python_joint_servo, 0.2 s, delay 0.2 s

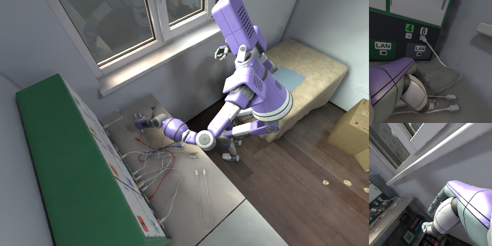R joints -9 16 62 136 111 -74 21, 278 -282 127, 22 91 -36, 97 -24 0, 13, tips 15 27 124, 15 66 125, 6 44 74, -10 41 66. L joints 73 62 -45 89 43 -34 94, 672 349 63, 53 -55 -64, -72 -69 0, 12, tips 15 -28 124, 15 -66 126, 6 -43 74, -10 -40 66. Torso joints 343. Base. Camera 135 865 1006, 22 -50 -84, -95 -29 -7
right.servo_j([-0.150, 0.276, 1.076, 2.376, 1.933, -1.298, 0.363])
right.gripper.move(0.013)
right.move_thumb(0.015, 0.027, 0.124)
right.move_index(0.015, 0.066, 0.125)
right.move_middle(0.006, 0.044, 0.074)
right.move_ring(-0.010, 0.041, 0.066)
left.servo_j([1.281, 1.075, -0.794, 1.545, 0.745, -0.587, 1.643])
left.gripper.move(0.012)
left.move_thumb(0.015, -0.028, 0.124)
left.move_index(0.015, -0.066, 0.126)
left.move_middle(0.006, -0.043, 0.074)
left.move_ring(-0.010, -0.040, 0.066)
torso.move(0.343)
base.move(0.000, 0.000, 0.000)

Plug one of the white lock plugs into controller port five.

right.gripper.move(0.012)
right.move_index(0.015, 0.067, 0.125)
right.move_middle(0.006, 0.043, 0.074)
left.servo_j([1.305, 0.987, -0.813, 1.490, 0.739, -0.582, 1.589])
left.move_thumb(0.015, -0.028, 0.125)
left.move_index(0.015, -0.065, 0.126)
